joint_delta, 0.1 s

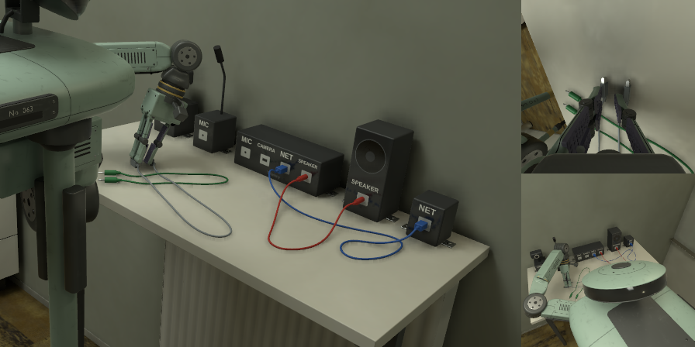R joints -68 112 76 110 56 115 65, 570 98 32, -35 15 -93, 85 -36 -38, 21. Torso joints 614. Base. Camera -524 -810 592, 81 44 -38, 52 -85 11

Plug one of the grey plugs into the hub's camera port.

R503501513500499498502500
